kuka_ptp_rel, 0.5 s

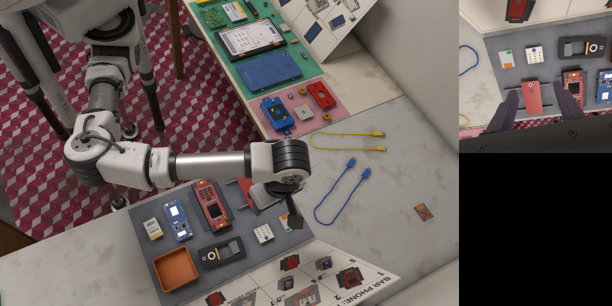R joints 49 103 -81 89 -76 99 -119, 780 -33 159, -1 0 -100, -34 -94 0, 53. Torso joints 555. Camera 855 -331 910, -27 40 -88, 76 65 6

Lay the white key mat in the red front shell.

PTP_REL {A1 -1.00, A2 -6.18, A3 -6.20, A4 -1.54, A5 -5.74, A6 -6.14, A7 1.28}
